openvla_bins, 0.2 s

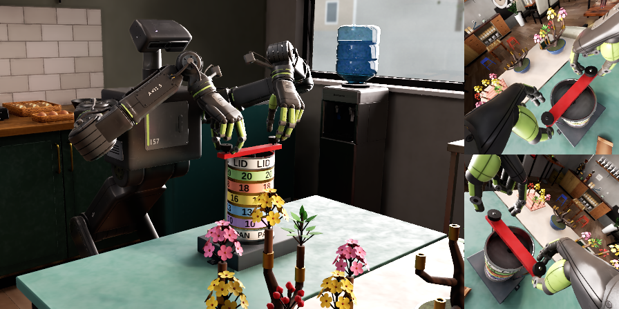R -13 -20 1381, -2 95 31, 86 17 -48, 32, tips 14 23 125, 23 70 125, 6 69 125, -10 43 56, -22 42 51. L 117 -63 1478, -22 94 26, -37 -33 87, 53, tips 15 -13 124, 24 -81 125, 6 -81 125, -10 -41 66, -22 -39 60. Base. Camera 587, 1 -98 -22

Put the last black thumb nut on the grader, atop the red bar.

130 129 127 140 128 130 154 128 123 128 128 132 128 128 133 128 128 127 131 128 127 131 128 128 128 128 128 128 143 128 128 128 128 128 128 128 128 128 128 128 128 128 128 128 128 128 128
